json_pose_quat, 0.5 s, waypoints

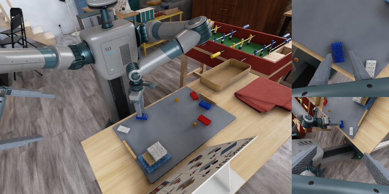R 510 -444 386, -33 66 -67, 23 -63 -74, 128. L 406 -59 70, 1 0 -100, 67 -75 1, 45. Camera 989 -353 732, -66 38 -65, 57 82 -10
{"right": {"position": [0.510, -0.444, 0.386], "rotation": [0.390, -0.898, -0.176, 0.107], "gripper": 0.128}, "left": {"position": [0.406, -0.059, 0.070], "rotation": [0.002, 0.934, 0.356, 0.003], "gripper": 0.045}}

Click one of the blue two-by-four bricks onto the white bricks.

{"left": {"position": [0.400, -0.055, 0.029], "rotation": [-0.001, 0.929, 0.369, 0.000]}}
